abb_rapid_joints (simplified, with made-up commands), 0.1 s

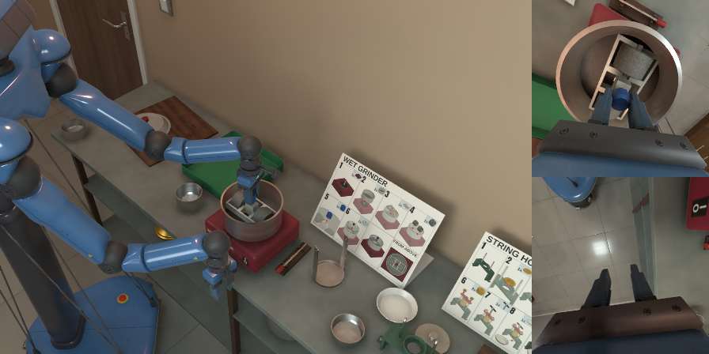R joints 6 24 88 0 -111 41, 567 -268 918, 0 0 -100, 73 68 0, 36. L joints -16 49 57 0 -107 165, 669 46 998, 0 0 -100, -52 -86 0, 31. Torso joints 712. Base. Camera 656 -1190 2278, 4 72 -69, 100 -5 0
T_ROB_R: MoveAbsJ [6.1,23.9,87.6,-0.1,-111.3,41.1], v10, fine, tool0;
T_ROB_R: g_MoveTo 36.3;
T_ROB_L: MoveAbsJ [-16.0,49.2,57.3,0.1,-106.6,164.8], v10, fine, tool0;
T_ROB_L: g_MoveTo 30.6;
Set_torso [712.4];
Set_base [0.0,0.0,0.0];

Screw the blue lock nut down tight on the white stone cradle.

T_ROB_R: MoveAbsJ [6.1,23.8,87.7,-0.1,-111.3,41.1], v10, fine, tool0;
T_ROB_L: MoveAbsJ [-16.1,48.8,57.5,0.1,-106.4,164.9], v20, fine, tool0;
T_ROB_L: g_MoveTo 0.3;
Set_base [0.1,0.0,0.0];
